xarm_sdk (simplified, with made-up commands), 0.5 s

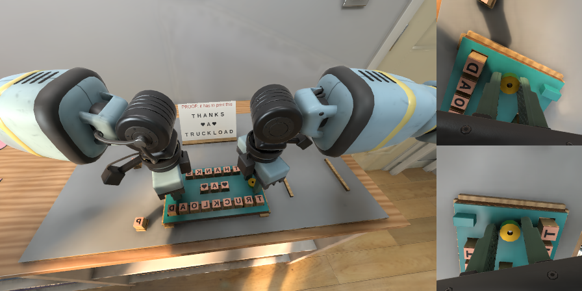R 426 -87 865, 0 0 -100, -91 -42 0, 31. L 405 103 866, 0 1 -100, 95 32 0, 22. Base. Head 0 47. Camera 221 0 1222, 68 0 -73, 0 -100 0
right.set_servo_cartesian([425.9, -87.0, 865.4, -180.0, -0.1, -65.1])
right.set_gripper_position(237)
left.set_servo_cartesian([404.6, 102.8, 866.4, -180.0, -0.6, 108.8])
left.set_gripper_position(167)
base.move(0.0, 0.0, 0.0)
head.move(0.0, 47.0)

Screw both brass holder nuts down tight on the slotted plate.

right.set_servo_cartesian([425.3, -86.9, 865.5, -179.9, -0.1, -53.5])
left.set_servo_cartesian([405.2, 103.1, 866.5, -180.0, -0.4, 120.4])
left.set_gripper_position(283)
base.move(-0.1, -0.1, 0.0)
head.move(-0.1, 47.0)
